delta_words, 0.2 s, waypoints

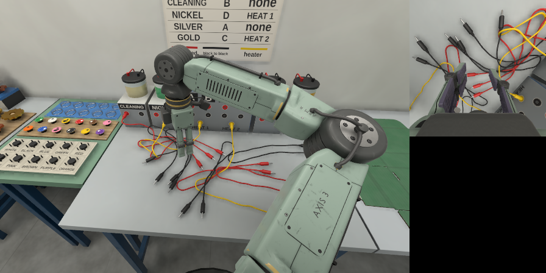R -69 404 421, -1 100 0, -39 -1 92, 48. Base. Camera 1301, 0 66 75, 100 0 0

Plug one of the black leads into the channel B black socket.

R right 2 down 5 near 6 ccw 24 tipright 1 B500500500
